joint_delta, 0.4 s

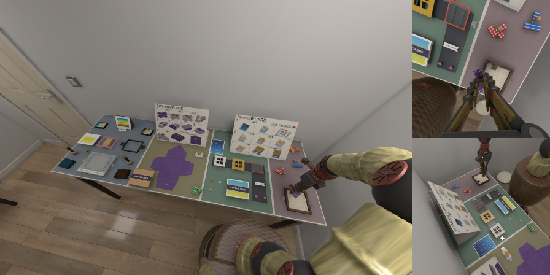R joints 35 -9 48 103 1 38 120, 383 -241 164, 1 1 -100, 40 -92 0, 12. Torso joints 300. Base. Camera 49 203 926, 61 11 -78, 18 -98 0

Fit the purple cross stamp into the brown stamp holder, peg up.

R602603498408484490684488 B500500500
